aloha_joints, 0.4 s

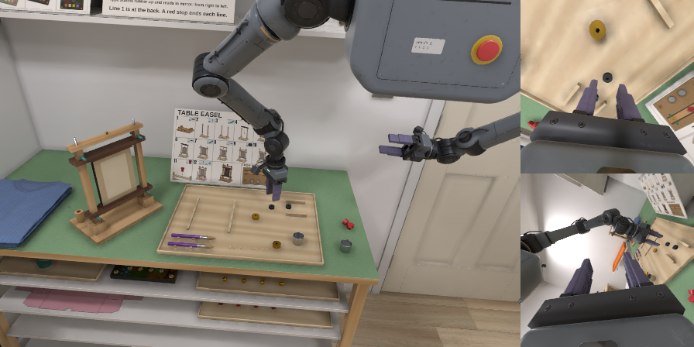R joints 35 47 -91 85 -5 61 -89, 324 -70 1106, -13 99 10, 48 15 -86, 56. L joints 30 47 -81 85 -45 -32 53, 314 290 869, 0 -1 -100, 84 54 -1, 36. Torso joints 785. Base. Camera -726 264 1593, 85 6 -52, 10 -99 5
[0.518, 0.827, -1.406, 1.475, -0.778, -0.555, 0.917, 0.38, 0.617, 0.822, -1.584, 1.488, -0.092, 1.061, -1.556, 0.60, 0.785, 0.000, 0.000, 0.000]

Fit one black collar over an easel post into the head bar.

[0.510, 0.816, -1.410, 1.450, -0.755, -0.548, 0.898, 0.38, 0.617, 0.823, -1.584, 1.488, -0.092, 1.061, -1.556, 0.60, 0.785, 0.000, 0.000, 0.000]
